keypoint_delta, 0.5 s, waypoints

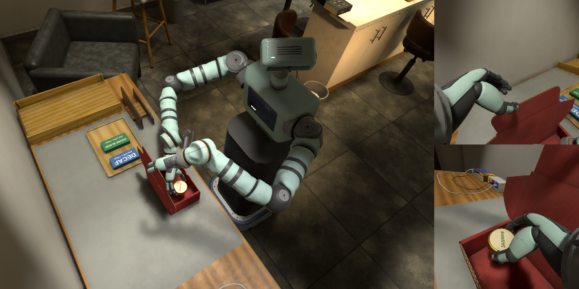R -58 1113 583, 45 86 -23, -47 1 -88, 50, tips 13 9 105, 17 72 106, 3 71 105. L -134 900 552, -42 83 36, 81 17 56, 29, tips 13 -19 105, 18 -60 105, 4 -60 105. Base. Camera 1210, 7 81 59, 100 -9 0

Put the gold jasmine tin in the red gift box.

R501502499494501486507500512t501522497i500487499m500490498 L500500500503501503496499498t500500500i500500500m500500500 B500500500
